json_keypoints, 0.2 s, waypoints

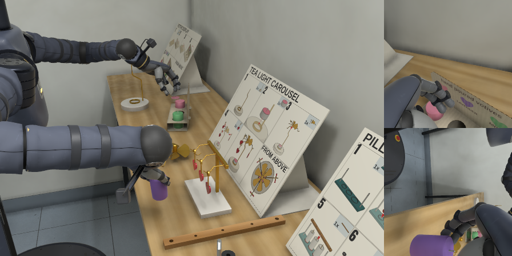R 351 -410 889, 54 29 -79, -48 88 0, 34, tips 15 23 124, 23 72 125, 6 71 125, -10 43 56, -22 42 51. L 573 126 911, 28 -41 -87, -83 -56 0, 46, tips 15 -16 124, 24 -77 126, 6 -77 126, -10 -41 65, -21 -40 59. Base. Camera 155 -1129 1355, 34 85 -42, 93 -38 -2
{"right": {"points": [286.4, -444.9, 983.9, 363.9, -433.3, 889.2, 338.4, -386.3, 889.1], "thumb": [15.2, 22.9, 124.2], "index": [23.3, 72.1, 125.3], "middle": [6.3, 70.8, 124.9], "ring": [-10.0, 43.3, 55.8], "little": [-22.0, 42.2, 50.7]}, "left": {"points": [539.7, 175.1, 1015.6, 546.1, 107.3, 911.5, 600.2, 144.3, 911.3], "thumb": [15.3, -16.4, 124.4], "index": [23.5, -76.8, 125.5], "middle": [5.9, -77.1, 125.5], "ring": [-10.0, -40.6, 65.3], "little": [-21.3, -39.9, 58.8]}, "base": [0.0, 0.0, 0.000]}

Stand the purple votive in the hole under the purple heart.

{"right": {"points": [315.7, -350.1, 1003.8, 389.5, -330.6, 909.1, 369.9, -296.3, 909.1], "thumb": [15.5, 35.6, 121.7], "index": [22.5, 65.2, 123.9], "middle": [6.2, 65.0, 123.6], "ring": [-10.3, 42.7, 56.0], "little": [-21.5, 41.8, 51.0]}, "left": {"points": [550.9, 249.9, 1055.4, 536.6, 183.2, 951.4, 599.5, 202.1, 951.4], "thumb": [15.5, -16.7, 124.3], "index": [23.6, -76.9, 125.5], "middle": [5.9, -76.4, 125.5], "ring": [-10.0, -40.6, 65.5], "little": [-21.4, -38.9, 59.7]}, "base": [0.2, 0.0, 0.001]}
